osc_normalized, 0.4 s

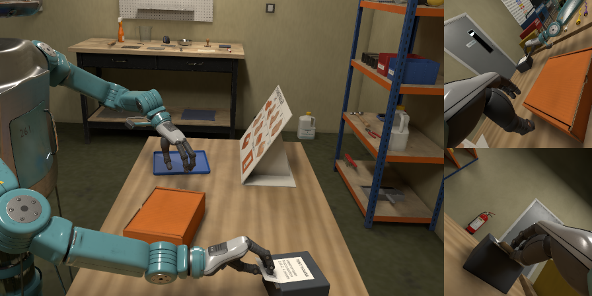R 737 -282 85, 79 8 -61, 61 6 79, 0, tips 16 44 124, 27 53 124, 4 55 126. L 507 104 142, 18 -16 -97, -74 63 -24, 65, tips 15 -7 124, 22 -86 126, 4 -86 125. Base. Camera 637 -996 657, 0 93 -38, 100 2 4

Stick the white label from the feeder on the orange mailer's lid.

[0.008, -0.001, 0.127, 0.000, 0.000, 0.000, 1.00, 0.008, 0.000, -0.007, 0.000, 0.000, 0.000, 0.000, 0.000, 0.000, 0.031, -0.045, -0.003, 0.000, 0.002, -0.035, -0.08, 0.000, -0.046, 0.000, 0.000, 0.043, 0.000, 0.000, 0.046, 0.000, 0.000, 0.000, 0.000]
